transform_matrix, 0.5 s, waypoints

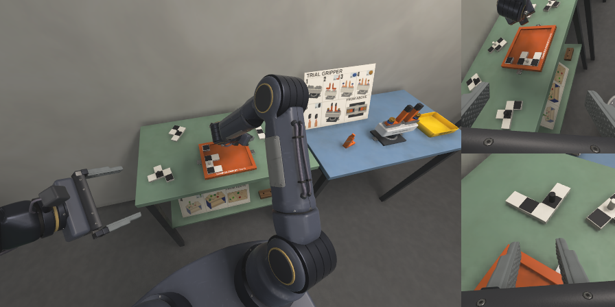R 573 -348 891, 32 -70 -65, -91 -42 1, 40. L 333 114 1115, 36 -72 -59, -90 -9 -43, 110. Camera 42 -30 1527, 57 -25 -78, -40 -92 0
right matrix: 0.274 -0.908 0.317 0.573 -0.584 -0.419 -0.695 -0.348 0.764 0.006 -0.645 0.891; gripper: 0.040
left matrix: -0.255 -0.898 0.358 0.333 -0.684 -0.094 -0.724 0.114 0.684 -0.429 -0.590 1.115; gripper: 0.110

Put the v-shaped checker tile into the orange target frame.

right matrix: 0.300 -0.889 0.346 0.597 -0.584 -0.458 -0.670 -0.476 0.754 -0.001 -0.657 0.869
left matrix: -0.256 -0.898 0.358 0.333 -0.684 -0.094 -0.723 0.114 0.683 -0.430 -0.590 1.115
